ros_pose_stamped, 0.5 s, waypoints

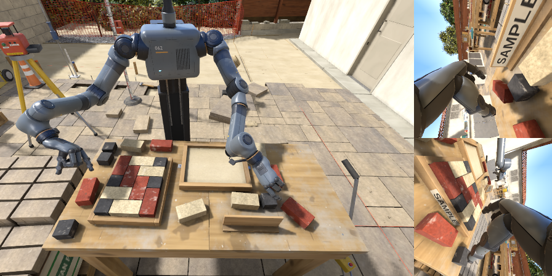R 569 -450 165, 59 -3 -81, 19 98 11, 71, tips 17 -13 122, 29 105 124, 6 44 76, -13 40 71. L 790 302 130, 16 70 -69, -99 11 -12, 50, tips 17 -1 124, 28 -91 125, 6 -44 75, -13 -40 67. Base. Camera 1111 -86 759, -70 21 -68, 24 97 4
right_pose: {position: {x: 0.5688, y: -0.4502, z: 0.1651}, orientation: {x: 0.107, y: 0.945, z: 0.021, w: 0.310}}
right_gripper: {position: 0.0708}
right_thumb: {thumb_x: 0.0168, thumb_y: -0.0130, thumb_z: 0.1218}
right_index: {index_x: 0.0290, index_y: 0.1049, index_z: 0.1235}
right_middle: {middle_x: 0.0056, middle_y: 0.0438, middle_z: 0.0759}
right_ring: {ring_x: -0.0130, ring_y: 0.0399, ring_z: 0.0708}
left_pose: {position: {x: 0.7897, y: 0.3019, z: 0.1301}, orientation: {x: -0.628, y: 0.671, z: 0.218, w: 0.327}}
left_gripper: {position: 0.0498}
left_thumb: {thumb_x: 0.0170, thumb_y: -0.0014, thumb_z: 0.1240}
left_index: {index_x: 0.0276, index_y: -0.0915, index_z: 0.1252}
left_middle: {middle_x: 0.0056, middle_y: -0.0440, middle_z: 0.0749}
left_ring: {ring_x: -0.0131, ring_y: -0.0402, ring_z: 0.0668}
base: {forward: 0.0000, left: 0.0000, turn_left: 0.000}

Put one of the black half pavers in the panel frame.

right_pose: {position: {x: 0.5678, y: -0.4510, z: 0.1483}, orientation: {x: 0.107, y: 0.945, z: 0.021, w: 0.310}}
right_gripper: {position: 0.0538}
right_thumb: {thumb_x: 0.0169, thumb_y: -0.0019, thumb_z: 0.1238}
right_index: {index_x: 0.0283, index_y: 0.0933, index_z: 0.1251}
right_middle: {middle_x: 0.0056, middle_y: 0.0436, middle_z: 0.0754}
right_ring: {ring_x: -0.0130, ring_y: 0.0402, ring_z: 0.0670}
left_pose: {position: {x: 0.7897, y: 0.2996, z: 0.0868}, orientation: {x: -0.628, y: 0.672, z: 0.216, w: 0.326}}
left_gripper: {position: 0.0432}
left_thumb: {thumb_x: 0.0171, thumb_y: -0.0055, thumb_z: 0.1240}
left_index: {index_x: 0.0274, index_y: -0.0851, index_z: 0.1251}
left_middle: {middle_x: 0.0056, middle_y: -0.0435, middle_z: 0.0754}
left_ring: {ring_x: -0.0134, ring_y: -0.0399, ring_z: 0.0675}
